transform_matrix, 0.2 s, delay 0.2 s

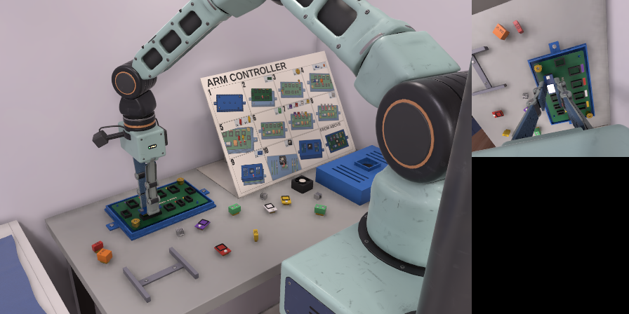R 609 91 51, 0 0 -100, 100 0 0, 21. Base. Camera -210 448 598, 72 -52 -45, -59 -81 -1
matrix: 0.005 1.000 -0.002 0.609 1.000 -0.005 -0.003 0.091 -0.003 -0.002 -1.000 0.051; gripper: 0.021
base: 0.000 0.000 0.000

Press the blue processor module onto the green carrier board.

matrix: 0.007 1.000 -0.010 0.610 1.000 -0.007 -0.005 0.091 -0.005 -0.009 -1.000 0.040; gripper: 0.000
